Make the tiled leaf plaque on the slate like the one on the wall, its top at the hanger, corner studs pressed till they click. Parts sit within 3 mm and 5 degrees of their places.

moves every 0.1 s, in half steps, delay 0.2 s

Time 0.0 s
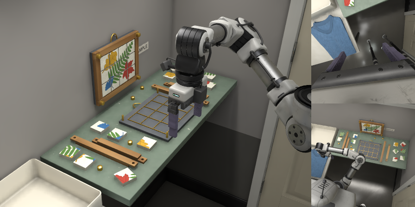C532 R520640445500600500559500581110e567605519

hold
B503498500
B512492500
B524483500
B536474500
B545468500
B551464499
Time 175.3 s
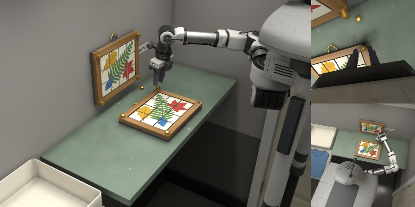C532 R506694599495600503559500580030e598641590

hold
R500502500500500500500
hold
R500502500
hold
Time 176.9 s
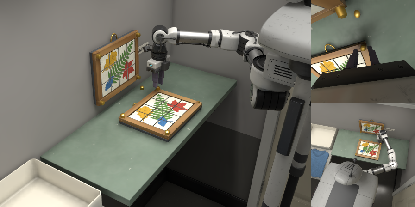C532 R506695599499600500559500580026e596641590

hold
hold
R500504500
R500510500
R500514500
R500516500
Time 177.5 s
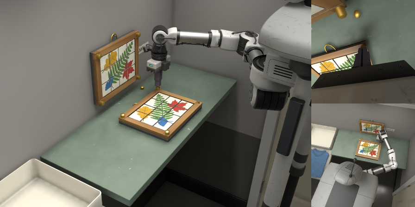C532 R506696599499600500559500580002e596642590

R500516500
R500520500
R500526500
R500530500
hold
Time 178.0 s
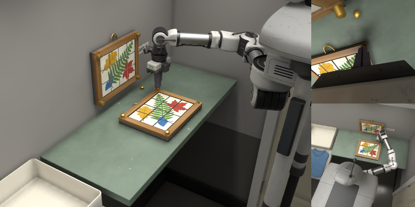C532 R506697599499600501559500580002e596642590

hold
R500510500
R498494502500498500500
R488486511506496508500
R477482521513492519528
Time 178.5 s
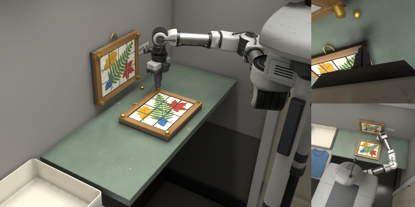C532 R505697599499600501559500581002e596642590

R464488536522486535500
R452500546528482545500
R450512548528484547500
R456518542524486543500
R471520527517490529500
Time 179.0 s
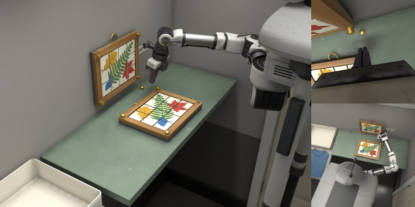C532 R496696608470594517549500587016e604647589

R485516515509494516500
R494512506
R498508502
hold
R500502500
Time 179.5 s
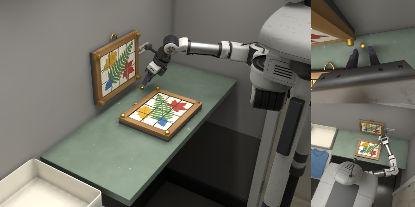C532 R492700612456587522545500589030e607653588

R500502500
hold
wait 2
R492512502
R486524507e484516501
R482532509e484526499
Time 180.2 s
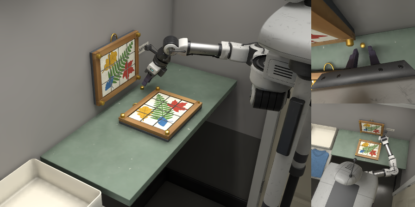C532 R492700612456587522545500589030e607654588

R484530509e486522499
R488524507e486510501
R492516504e492506500
hold
hold
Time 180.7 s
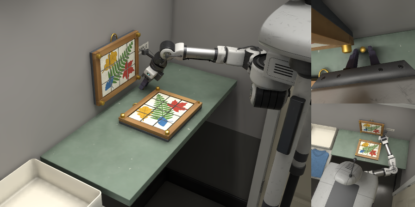C532 R488707614456587522545500589030e603658588

R500500500
R500500500500500500479
hold
hold
hold
hold
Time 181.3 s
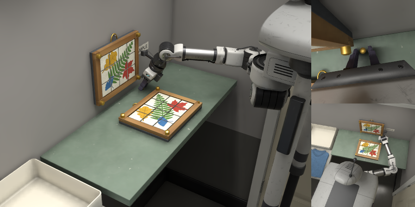C532 R488707614456587522545500590018e603658588

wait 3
R504488496500502500500
R514470489500510500500
R543440472500530500500
R572424451500552498500
R599434432500572498500e548462494
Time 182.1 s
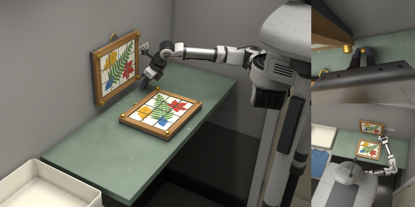C532 R490703612457587524549500587017e606655588

R617462421498586498500
R624486416498592498500
R626498414500594498500e518466497
R626502414500594498500e508426496
R624502414498594498500e502390492
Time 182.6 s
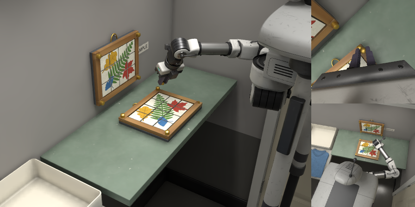C532 R519691592485587547596501530017e616646587

R619502421498590496500e495374486
R607502427498580498500e493388478
R576502449498558498500e499430484
R545502470498534498500
R517504487
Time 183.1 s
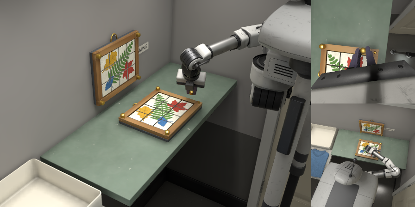C532 R545691575517587546594501465017e616621583

R506504496
R500504500500502500500
R500502500
hold
hold
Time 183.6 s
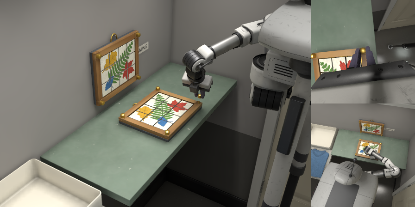C532 R549692573522587544589500455017e616621583

hold
R498508498
R496514496
R496518498
R498516500
R498516500
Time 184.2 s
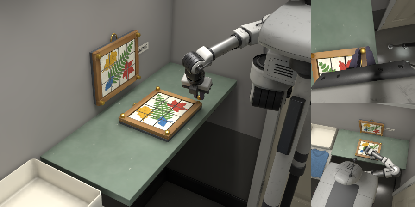C532 R548695572522587544589500455017e615622584

R500516500
R500516500
R500514500
R500514498
R500514500
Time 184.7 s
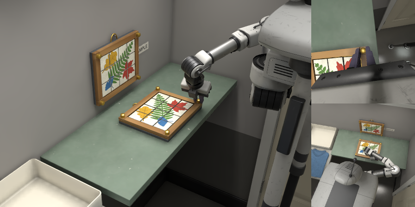C532 R548699572522587544589500455017e614624585

hold
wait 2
R500506498
R500502498496500500513
hold
R500500500
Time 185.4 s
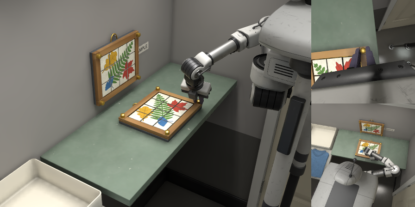C532 R548699572522587545589500455017e613624585

hold
hold
hold
hold
hold
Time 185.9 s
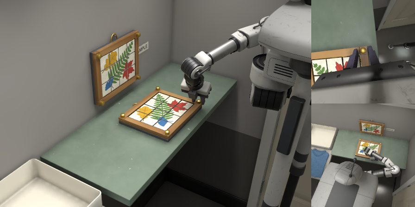C532 R548699572522587544589500455030e614624585

R500494498
R500482498500500500540
R502458496500500500540
R506438494500500500540
R509424488502500500540
R511420483502500500528
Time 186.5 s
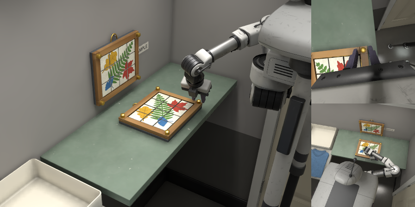C532 R548693572522587543589500455045e616620583

R513422479e519468483
R513430481
R509450488
R504470494
R502488498
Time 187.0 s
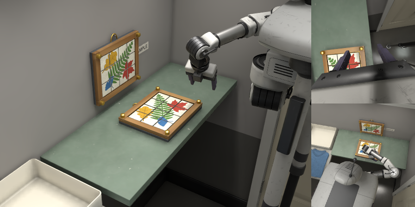C532 R551674567521587544590501455080e620612579

hold
R500500500
hold
hold
hold
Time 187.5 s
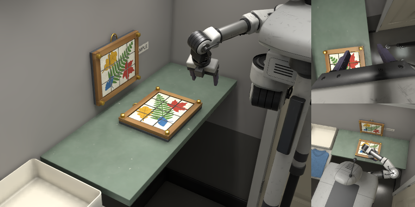C532 R551671567522587544589500455080e620611579

hold
hold
hold
hold
hold
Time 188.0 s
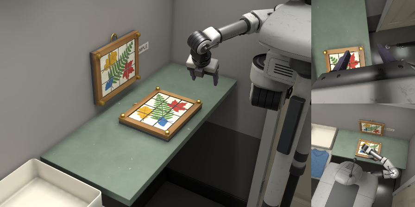C532 R551672567522587544589500455080e620611579

done
